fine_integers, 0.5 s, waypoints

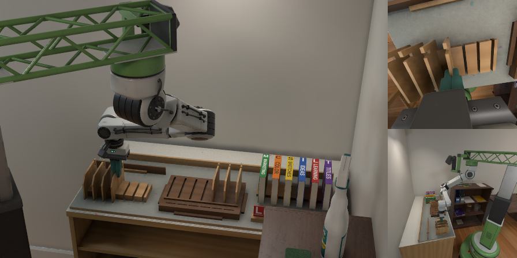R 386 432 99, 0 0 -100, 79 -61 0, 5. Base. Camera -151 -1291 1260, 39 79 -48, 89 -45 0
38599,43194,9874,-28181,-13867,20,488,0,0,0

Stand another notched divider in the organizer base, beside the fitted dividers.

43643,40113,13573,-28176,-13862,20,0,3,-2,1
